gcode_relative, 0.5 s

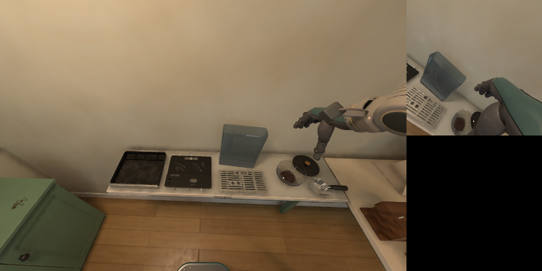R 420 -306 1281, 1 0 -100, 100 0 1, 96, tips 15 -12 123, 21 105 124, 4 106 125, -13 106 122, -28 104 102. Base. Head 0 47. Camera 131 -6 1607, 68 0 -73, 0 -100 0

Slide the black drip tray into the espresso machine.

G91 G1 X4.2 Y55.2 Z-95.7 A-0.1 B-6.9 C1.9 S60.1
M100 (thumb) 0.2 21.9 0.3
M100 (index) -0.1 -22.2 0.3
M100 (middle) 0.0 -21.2 0.0
M100 (ring) 0.1 -21.4 0.0
M100 (little) 0.2 -13.4 5.9
